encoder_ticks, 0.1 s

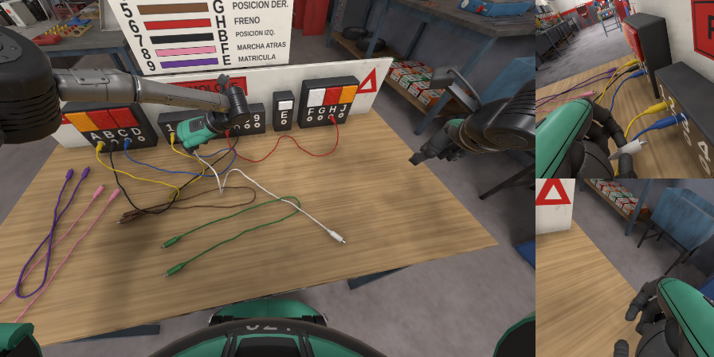R joints 126 91 -120 135 -129 81 -78, 439 -343 137, 20 17 -97, 65 -76 0, 13, tips 17 27 107, 17 66 108, 7 44 74, -10 40 66, -21 39 59. L joints 106 18 -124 78 -105 104 -12, 566 225 56, 28 28 -92, 27 -94 -20, 0, tips 18 -36 105, 19 -56 107, 6 -45 62, -10 -42 56, -22 -41 51. Torso joints 256. Base. Head 0 46. Camera 128 0 451, 61 0 -79, 0 -100 0
3483,3086,682,3589,580,2966,1163,13,17,27,107,17,66,108,7,44,74,-10,40,66,-21,39,59,3252,2253,638,2935,848,3231,1914,0,18,-36,105,19,-56,107,6,-45,62,-10,-42,56,-22,-41,51,256,0,0,2048,2048,2569

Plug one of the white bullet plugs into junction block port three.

3483,3086,682,3589,580,2966,1163,13,17,27,107,17,66,108,7,44,74,-10,40,65,-21,39,59,3243,2247,631,2919,839,3223,1904,0,20,-54,94,23,-38,94,6,-45,62,-11,-42,57,-21,-41,51,256,0,0,2048,2048,2568
